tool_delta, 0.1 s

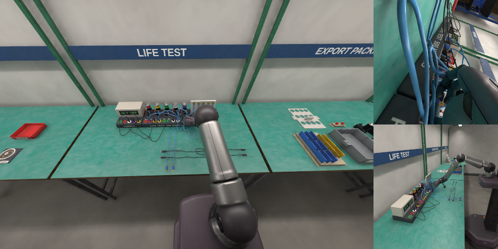R 2 724 722, -20 34 92, -98 -6 -19, 2, tips 18 34 104, 19 59 104, 6 43 71, -10 41 64, -21 40 57. Base. Camera 785, 0 74 67, 100 0 0

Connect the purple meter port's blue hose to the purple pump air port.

R489502497500500500498t501508497i500494498m500500497r500500497l501500499 B500500500
